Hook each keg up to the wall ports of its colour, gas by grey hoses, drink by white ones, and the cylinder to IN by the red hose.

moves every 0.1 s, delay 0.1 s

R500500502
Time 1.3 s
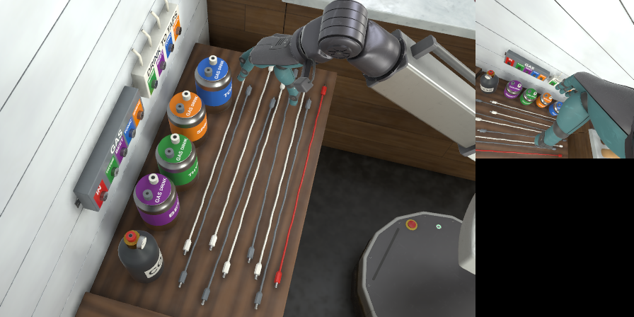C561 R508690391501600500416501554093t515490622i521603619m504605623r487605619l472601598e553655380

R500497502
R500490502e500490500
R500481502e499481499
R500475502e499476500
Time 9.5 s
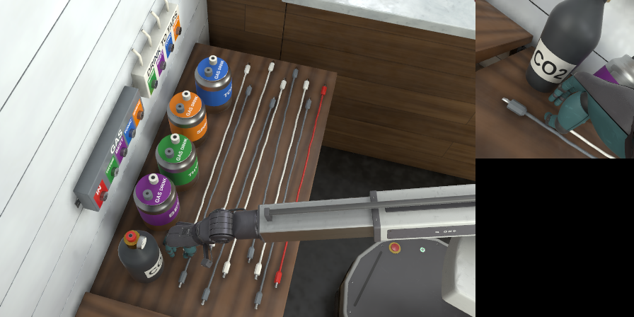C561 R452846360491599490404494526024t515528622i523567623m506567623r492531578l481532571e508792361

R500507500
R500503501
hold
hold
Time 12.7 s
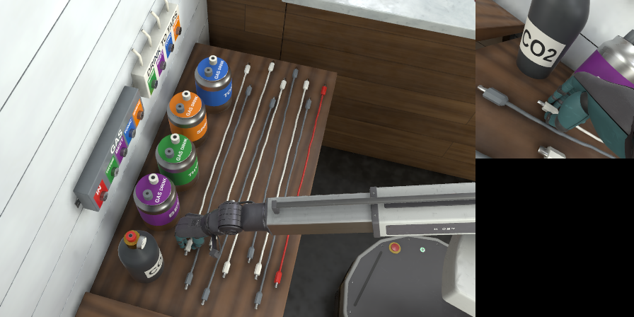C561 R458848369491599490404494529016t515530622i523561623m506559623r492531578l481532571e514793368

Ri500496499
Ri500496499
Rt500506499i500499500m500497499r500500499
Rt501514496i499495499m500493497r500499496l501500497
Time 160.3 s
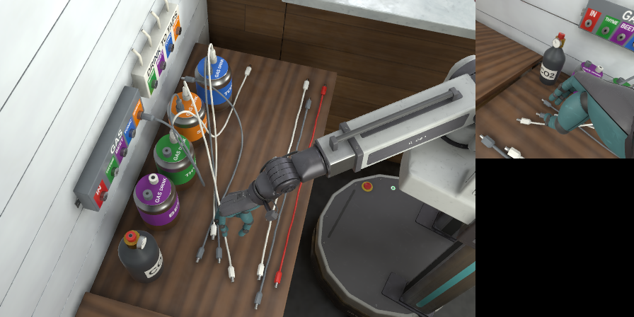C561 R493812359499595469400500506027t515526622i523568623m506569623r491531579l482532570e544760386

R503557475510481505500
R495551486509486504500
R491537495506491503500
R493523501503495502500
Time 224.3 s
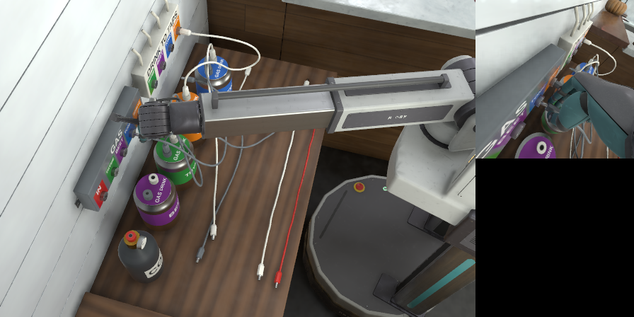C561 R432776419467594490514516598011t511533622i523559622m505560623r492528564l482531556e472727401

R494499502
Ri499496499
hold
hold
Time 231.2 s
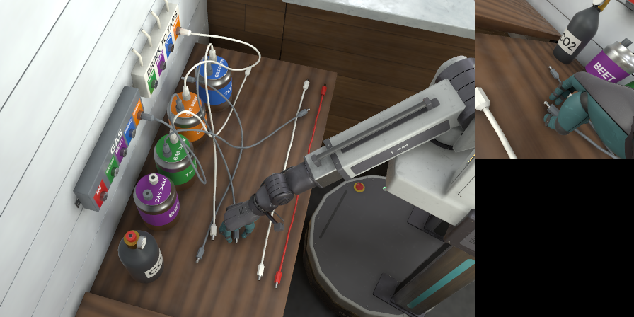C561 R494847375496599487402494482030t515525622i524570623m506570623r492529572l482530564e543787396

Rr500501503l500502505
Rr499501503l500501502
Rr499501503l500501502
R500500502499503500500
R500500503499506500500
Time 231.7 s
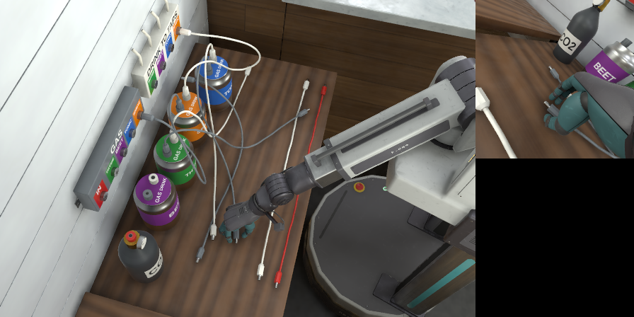C561 R494847375496599487402494482030t515525622i524570623m506570623r491531577l481532569e543787396

R500500505498509500500l501500501
R500500506498512500500
R500500506498513500500
R499501505498512500500
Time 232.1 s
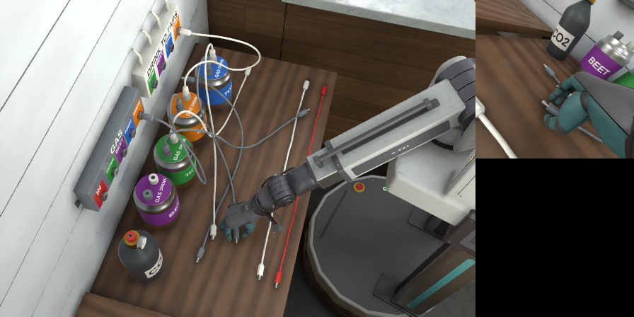C561 R494847376494599485400494498030t515525622i524570623m506570623r491531578l482532570e545788395

R499502504498509500500
R500503502499505500500
hold
Rt501500501
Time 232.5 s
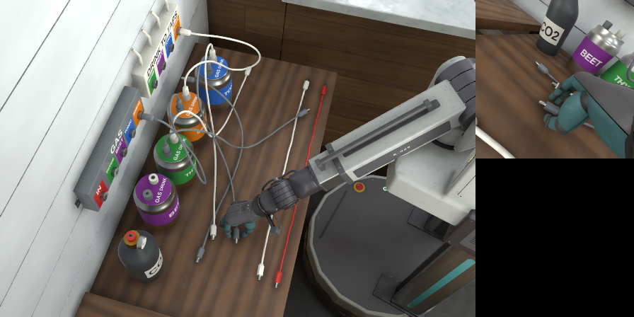C561 R494848377493598484401494509029t514526621i524570623m506570623r491531578l482532570e546788394

hold
hold
R499501502500498500500t501501500i500498500m500498500
R499501502500496500500t500504500i500495500m500495500
R499501502500496500500m500495500
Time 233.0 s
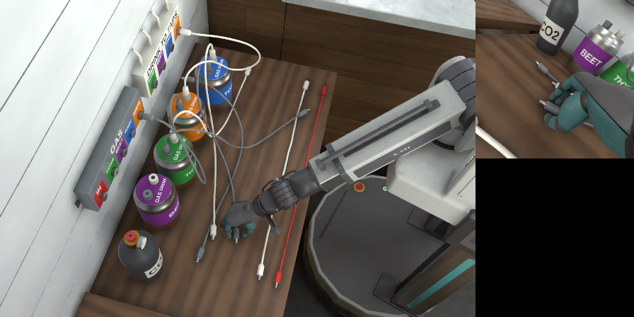C561 R494848377493598484400494507028t515526622i524569623m506569623r491531578l482532570e546788395

Rt499505500i500495500m500495500
Rt499504500i500495500m500495500
Rt499504500i500495499m500495500
Rt500504500i500495499m500495500
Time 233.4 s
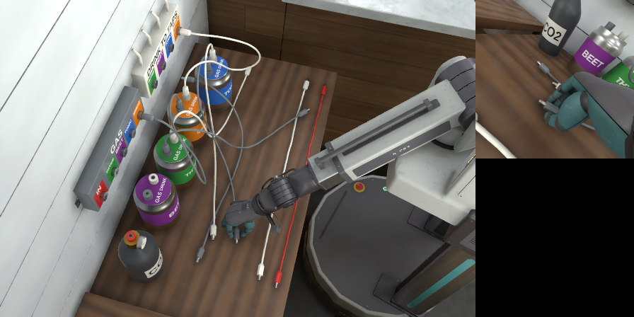C561 R494848378494599484400494505017t515530622i524562623m506562623r491531578l482532570e546788395

Rt500505500m500494500
Rt500502499i500503500m500499499
Rt501510496i499499499m500495497r500500498l501500499
Rt501519492i498494498m499492495r500499496l501499496
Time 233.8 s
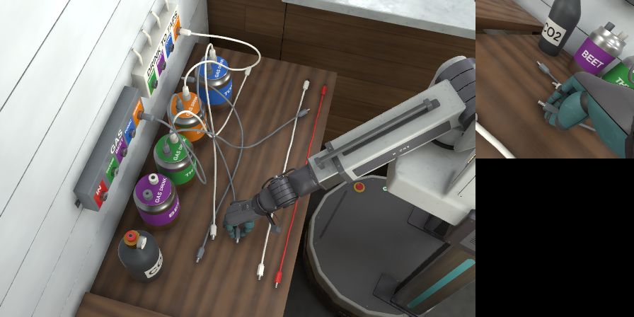C561 R494848378494599484400494505015t516531622i524561622m506560623r491531578l482532570e546788395

Rt502522491i498490498m499488495l502499496
Rm499488495r500499496l502499496
Rr500499496l502500496
R500500501t501520492r500499496l501499496
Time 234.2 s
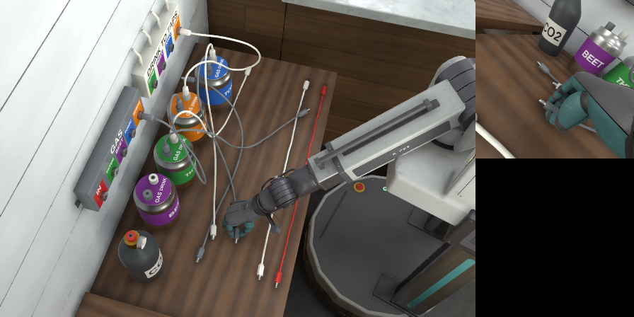C561 R494848378493598484400494504012t516534621i523560622m506559623r491530575l483531565e546788395

Rr500499496l501499496
Rr500499496l500499496
Rr500499496
Rr500499496l500500498
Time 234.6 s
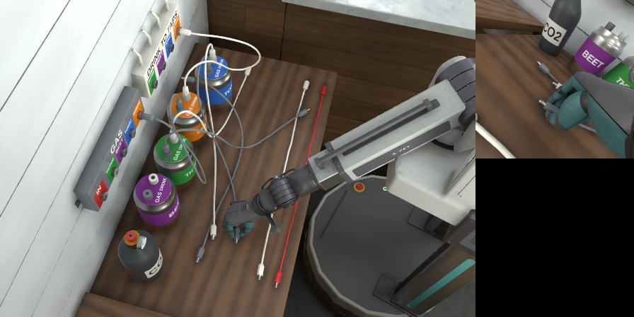C561 R494848378493598484400494504012t515533621i523560622m506559623r492529569l483530559e546788395

R500499501r500500496l500501498
R500493501499500501500r500500496
R500483502499501502500
R501467504498504502500m500489495r500500497
R501452505496508501500t500514495i499495499m500492497r500500497l501500500
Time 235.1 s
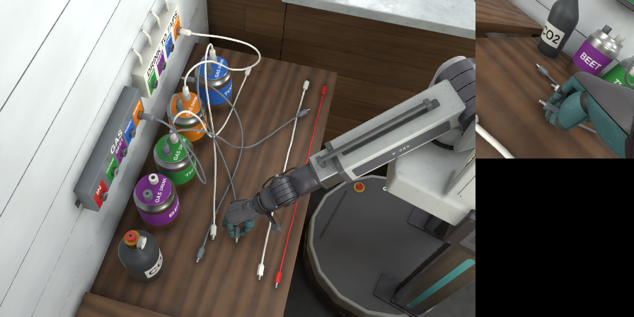C561 R494843378492598483400492506012t515533621i523560622m506559623r492528566l483531557e547783396

R494442508494515498500
R486439510492522495500t500516494i499494498m500491496
R482437511492525495500t501518493i499493498m500489495
R484435513492524497500t502520491i499491497m499488494
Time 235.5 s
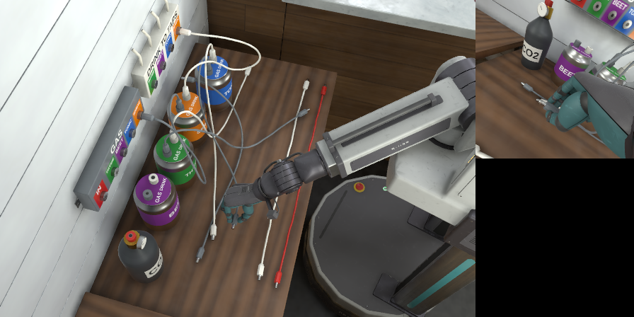C561 R491818381490597476405498531012t515533622i523560622m506560623r492528565l483531556e545761395

R487436517492524498500t502520492
R491441523492525499500
R495451534494527498500t501520492
R497461542494529496500
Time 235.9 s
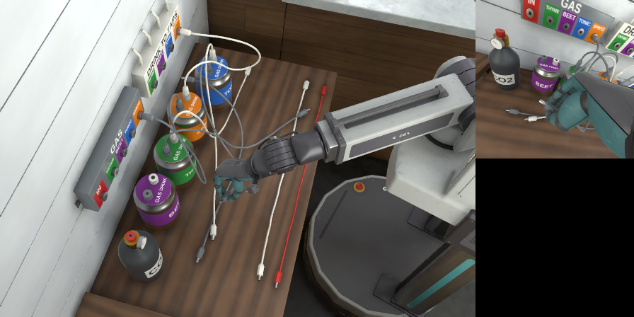C561 R486792388483594470422506562012t515533621i523560622m505559623r492528565l483531556e542741397

R486466539494530496500
R471466534495530496500
R459465528496530496500
R453465525497530496500
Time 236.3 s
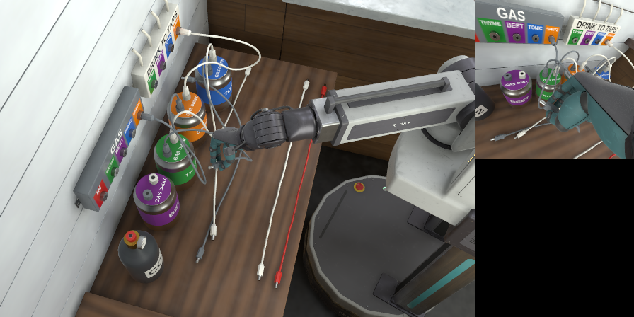C561 R478777403476593471455516588012t515533621i523560622m505559623r492528565l483531556e527727401

R449471522498530494500
R449482520499529493500
R452498517501526492500
R458512513502522491500
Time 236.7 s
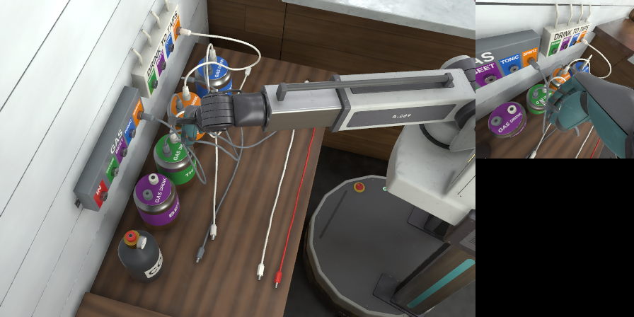C561 R457767412474594480498520598012t515533621i523560622m505559623r492528565l483531556e495718400

R470515509502516493500
R482510506501510496500
R493505503500504498500
Rt500513495i499495499m500492496
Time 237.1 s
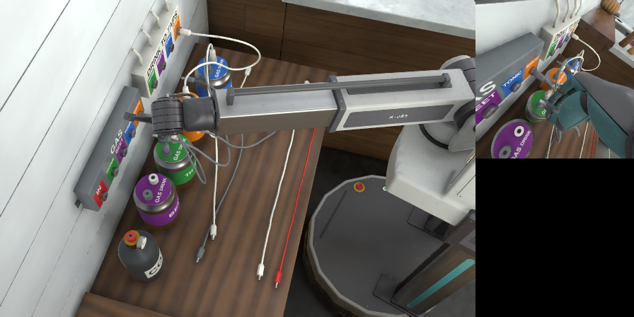C561 R446772416479597487520517596012t515533621i523560622m505559623r492528565l483531556e479721399

hold
hold
hold
hold
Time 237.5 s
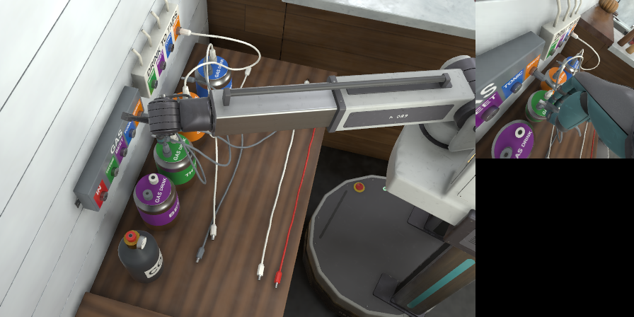C561 R446773415479597487520518596012t515533621i523561622m506560623r492528565l483531556e479722399

R491503504
R482506506500499500500
R477506507
R478505507500499500500
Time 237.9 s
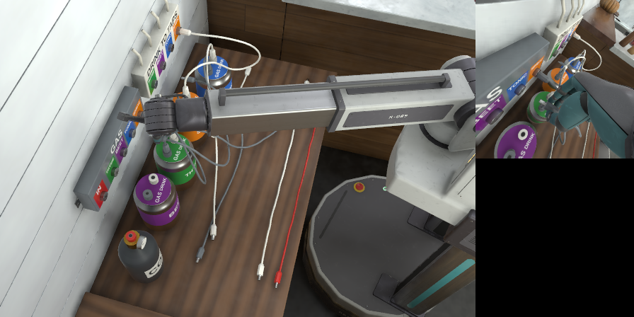C561 R441774417479597487519517597012t515533621i523561622m506560623r492528565l483531556e473723400

R483503506
R490501504
R496500503
R499500502
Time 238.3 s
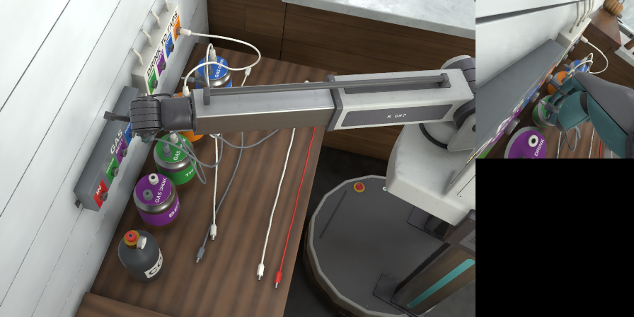C561 R435775418480597486519517597012t515533621i523561622m506560623r492528565l483531556e469724401

hold
hold
hold
Rt499512496
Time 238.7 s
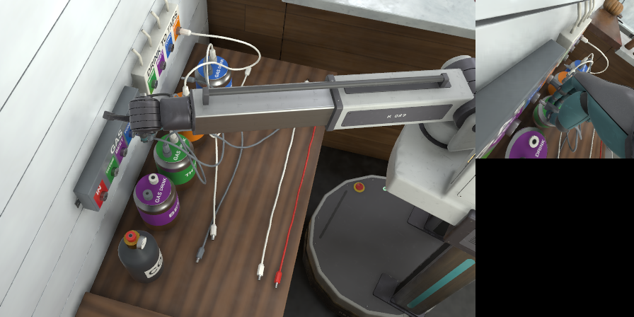C561 R435776418479597487519517597012t515533621i523561622m506560623r492528565l483531556e469724401

R498500502500501500500
R497500502
R496500503
R496499503
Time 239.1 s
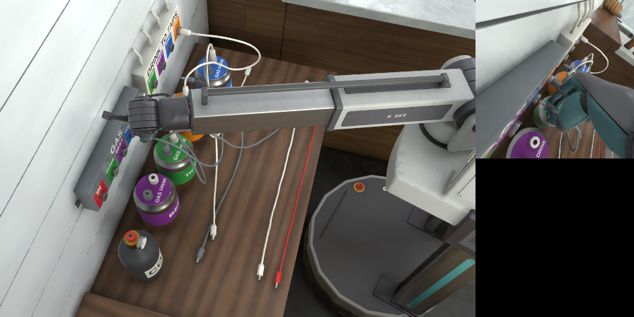C561 R434776419479597487519517597012t514533622i523560622m506560623r492528565l483531556e467724402

R495499502
hold
Rt500514495i500494498
Rt501516494i500492498m500490496
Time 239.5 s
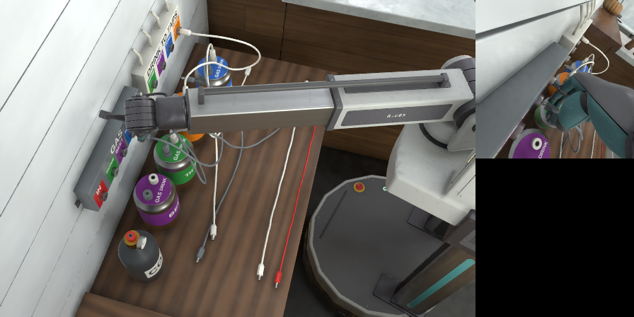C561 R433776419479597487520517597012t514533622i523560622m506559623r492528565l483531556e466724402

Rt501518493m500489495
R499500502t501519492i499491497
R496500502500499502500
R493500502501499503500
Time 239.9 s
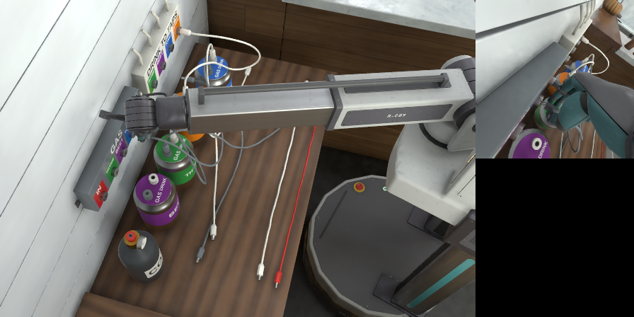C561 R433776419479597487520517597012t514533621i524560622m506560623r492528565l483531556e466724402

R492499502
R491499502t504519493i498491498m499488495
R493499502500500501500
hold
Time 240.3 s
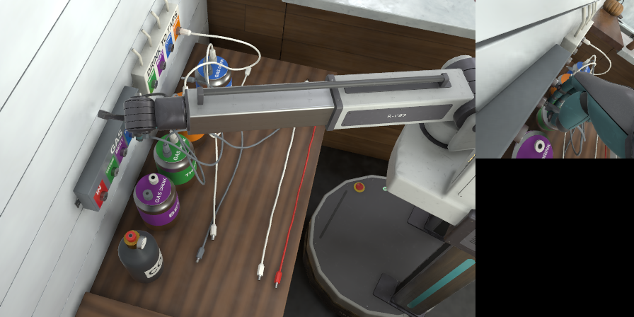C561 R431776420478597488519517597012t512534621i523560622m506560623r492528565l483531556e465724402

hold
Rt507519493
Rt505514495i499493498m500491496
R498500501t502505499i500498500m500497499r500500499
R500500501t499500500i500501500m500501500r500500501l501500500
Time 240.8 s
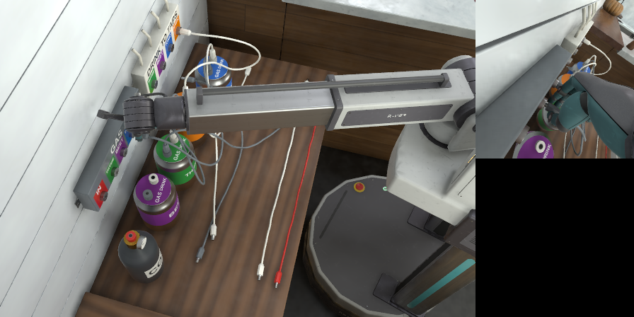C561 R431776420477597488519517597012t512533621i523560622m506560623r492528565l483531556e465725402

R501500501t500499500r499500500l499500500
R502500500i500501500m500501500r500500499l499500500
R509501498499504499500t500499499r500500499l500500501
R515502497499508499500t500497499i500503500m500503499l501500500
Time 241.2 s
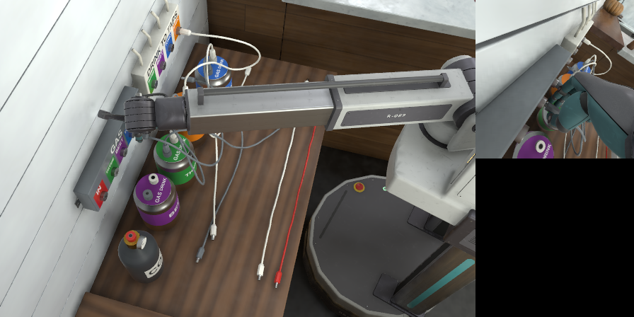C561 R431776419477596488519517597016t512531622i523562623m506562623r492528565l482531556e466725401

R512502498500506499500i500503500m500504500
Rt501498500m500504500r500500503l500500502
R500500501t502500501l500501505
Rt502500501r500502509l499501510
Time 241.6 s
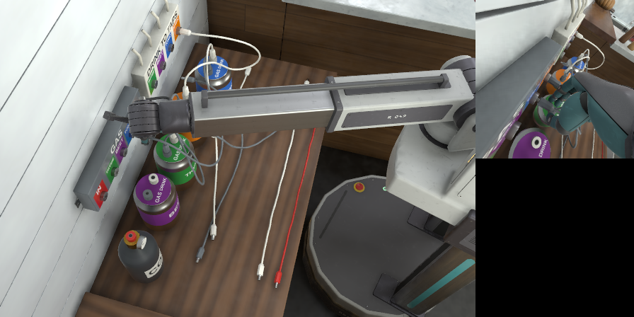C561 R435777418477597489526517595022t512529621i523565623m506566623r492528566l483531557e468725400

Rt503501501i501498500m501498500r499503511l499501513
Rt502504501i501495500m501494500
Rt501505500i500495499
Rt500505500i500495499m500494500
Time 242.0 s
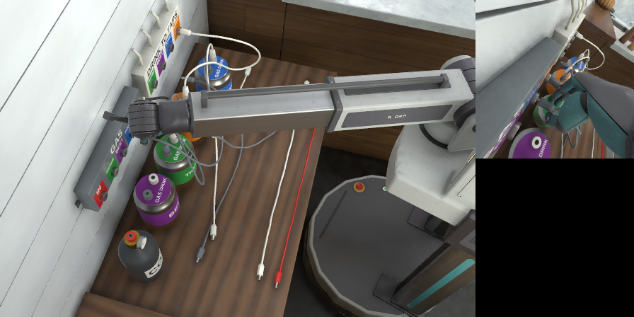C561 R435777418477597489526517595017t515531622i524562623m507562623r491531578l482532570e468725400

Ri500501500m500494500
Rt500500499i500502501m500494500
Rm500494500
Rm500493499
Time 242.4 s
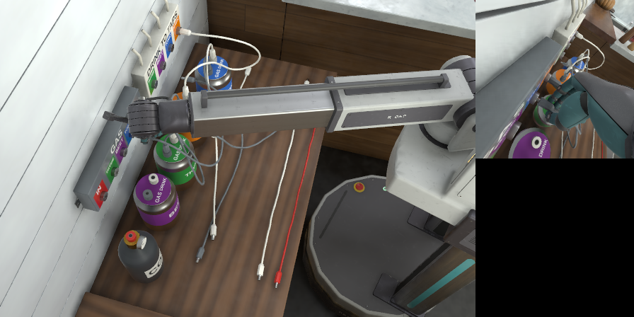C561 R435777418477597489526517595013t515532622i524563623m507556624r491531579l482532570e468725400

Rt501510497i499496499m499495497r500500499l501500500
Rt503523492i498489498m498490494r501499496l501500497
Rt503526490i498489497m498489493l502499496
Rt504526489i498490497m499488493r500499496
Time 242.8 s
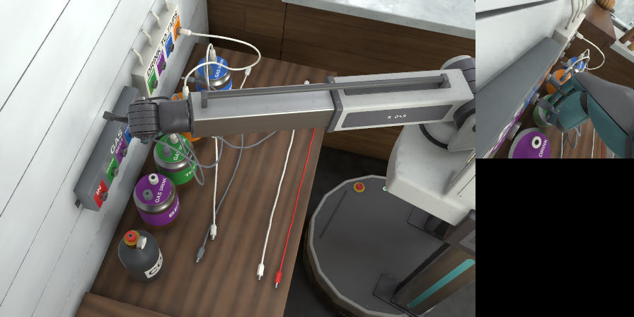C561 R435777418477597489526517595008t514534621i523560622m506554623r492531577l482532568e468725400

Rt505530486i498487496m500485492r500499496l502499496
Rt506533482i498484495m499483490r500499496l501499496
R500499502500501500500t507535480i498483494m499482489r500499496l501499496
Rt508539476i497479492m499478487r500499496l501500496
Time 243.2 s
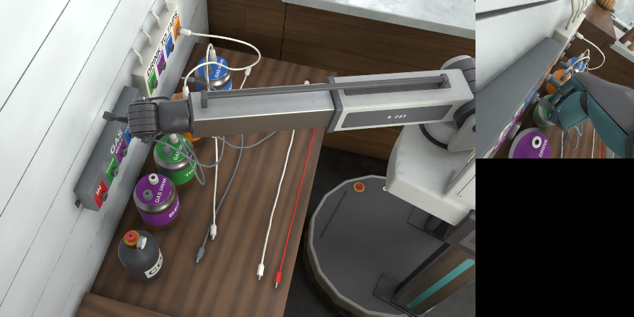C561 R435777418477597489526517595006t513536621i523560622m506553623r492530573l484530563e468725400

Rt507536480i497482493m498480489r500499496
Rt508539476i496479492m497478487r500499496l500500498
Rt509544470i495476490m497475484r500499496l500500498
R498499502r500499496
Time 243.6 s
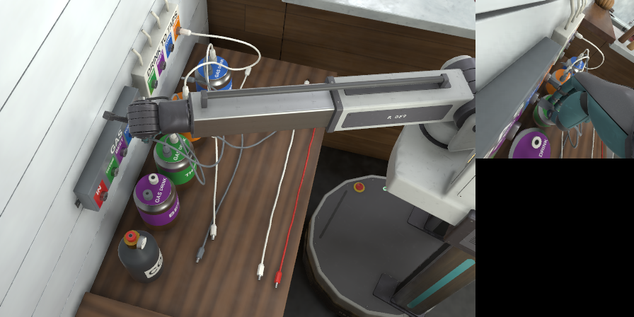C561 R435776418477597489527517595006t513536621i522559622m506553623r492528569l484530559e468725400

R497498503r500500496l500501499
R495498503t509545469l500501499
R493499503t509546469i494475490m497473484
R490499503m497473483r500501497
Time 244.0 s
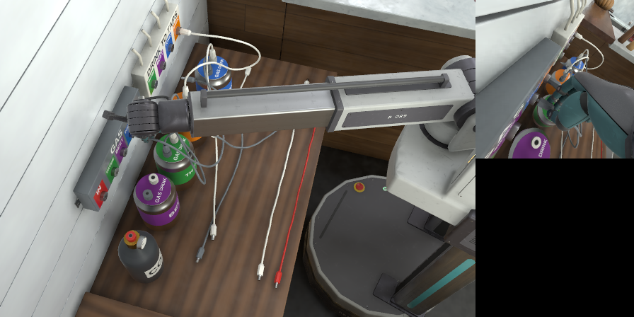C561 R435776418478597489527517595005t514536621i525559622m506553623r492528566l483531557e467725400

R489499504
R487499505t510548468i496475489
R489499505
R490499505
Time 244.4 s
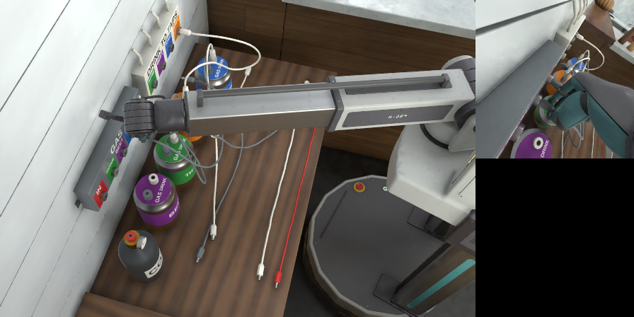C561 R434776419478597489527517595005t513535622i523559622m506551623r492529564l483531556e464725401

R492499504
R496500503
R499500502
hold
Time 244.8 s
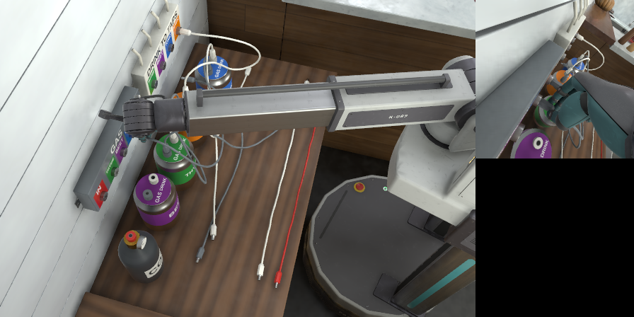C561 R434776419478597489527517595005t513535622i523559622m506552623r492529564l483531556e465724401

hold
R499500502t509546470m498475483
R500500502t506533483i498485495m499486491r499500503l500501504
R501500502t503509496i500499500m500504498r499501506l500499508
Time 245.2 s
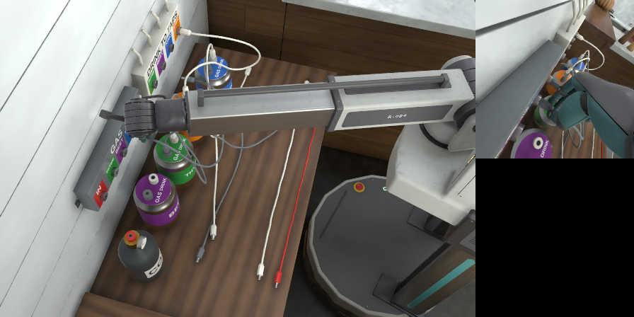C561 R434776419477597489527517595005t513535622i523559622m506552623r492529564l483531557e466724401

Rt502494500i500507501m501515500r499502512l499501509
R501500502t502493500i500508501m500515500l500500506
Rt502493500i500508500r500502506
R501500501i500503500m500503500r500501503l500501506
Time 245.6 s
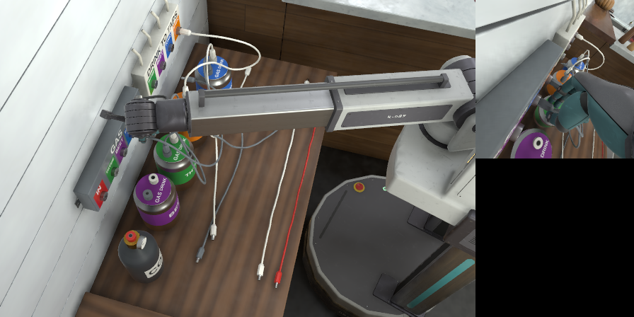C561 R434776419477597489527517595021t515530622i523566623m506566623r491531576l482531565e467724401

Rt500499500
hold
Ri500499500
R501498501t500499500i500501500m500502500
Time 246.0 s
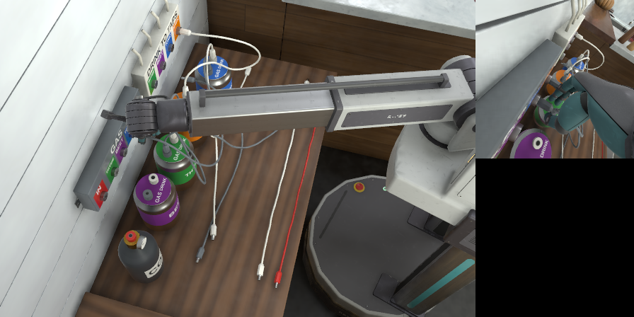C561 R434776419477597489527517595025t515528622i523567623m506567623r491532579l482532570e467724400

R504493501499500501500
R509486501499499502500m500501500
R522477498499498504500
R536471492500496506500
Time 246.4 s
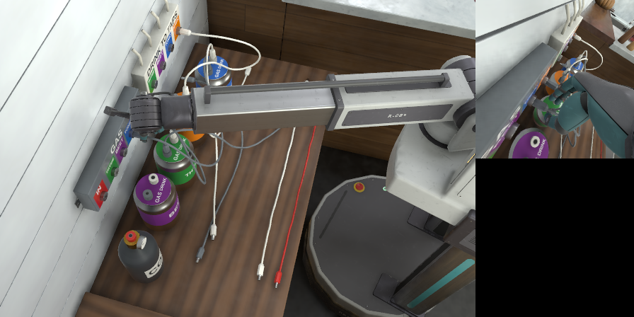C561 R439770418474596488525518595027t515527622i523568623m506569623r491532579l482532570e473720400

R550473484500492508500
R558482476500488508500
R561494470501485506500
R559504466502483505500
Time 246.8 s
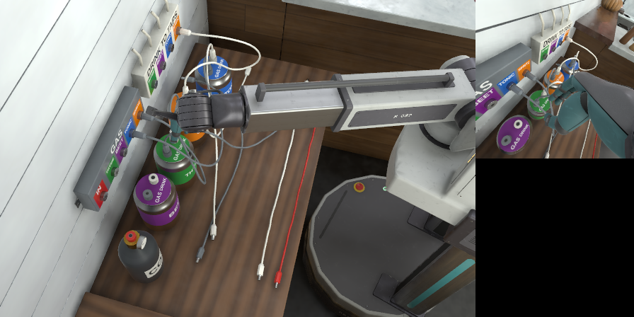C561 R462762408466593484507519598027t515527622i523568623m506568623r491532579l482532570e504715394

R554516463503481504500
R549525462504479502500
R544533461505477501500
R540539462505476500500
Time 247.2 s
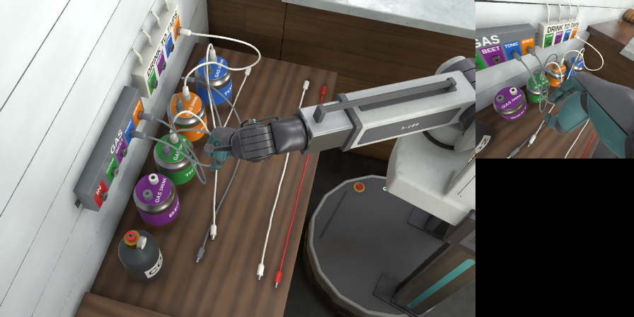C561 R483772391467592480476513596027t515527622i523568623m506568623r491532579l482532570e533726384

R536543462506475499500
R531546462507475498500
R524549460507474498500
R518551459507473498500
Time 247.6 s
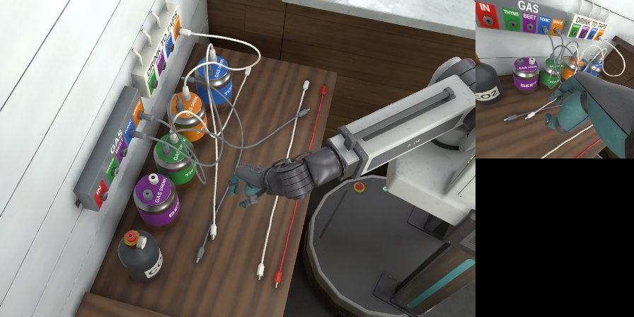C561 R497791374476595479443504582027t515527622i523568623m506568623r491532579l482532570e549742376

R517553460508473498500
R519554462508472499500
R521554465508471499500
R522555470507472499500
